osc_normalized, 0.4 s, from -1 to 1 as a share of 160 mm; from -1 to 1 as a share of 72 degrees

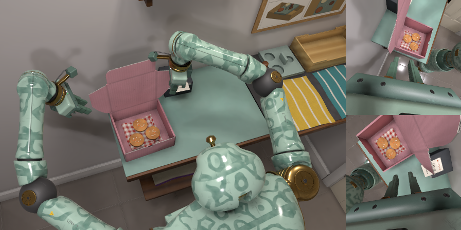R 577 -79 231, 5 10 -99, 93 -37 1, 26. L 617 219 237, 1 -53 -85, -100 -7 4, 27. Base. Camera 2 253 1145, 44 -27 -86, -44 -90 5

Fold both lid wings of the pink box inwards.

[0.111, -0.148, 0.181, -0.011, 0.009, 0.209, 0.52, 0.005, -0.014, -0.062, -0.079, -0.026, -0.086, 0.51, 0.000, 0.000, 0.000]
